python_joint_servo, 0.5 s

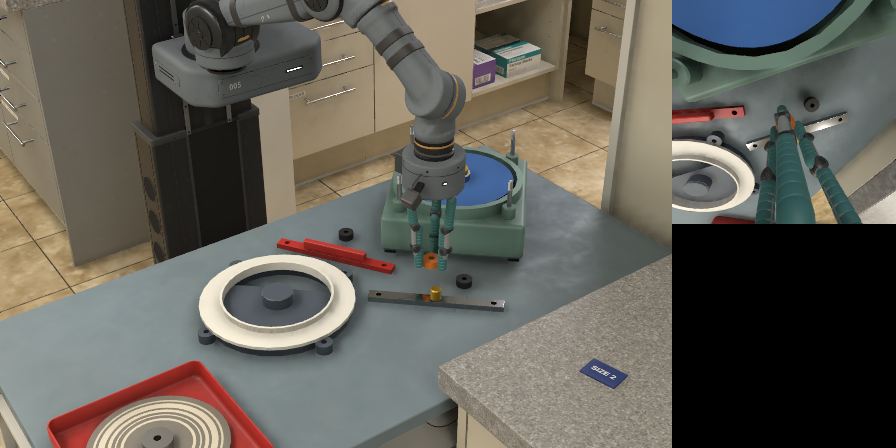R joints 23 -40 59 73 -15 56 -160, 646 72 54, 0 0 -100, 31 95 0, 29. Torso joints 805. Base. Camera 1741 -799 993, -72 45 -53, 55 84 -3
arm.servo_j([0.400, -0.693, 1.030, 1.278, -0.259, 0.971, -2.788])
arm.gripper.move(0.029)
torso.move(0.805)
base.move(0.000, 0.000, 0.000)

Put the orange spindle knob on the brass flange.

arm.servo_j([0.335, -0.659, 0.778, 1.281, -0.361, 1.287, -2.945])
arm.gripper.move(0.024)
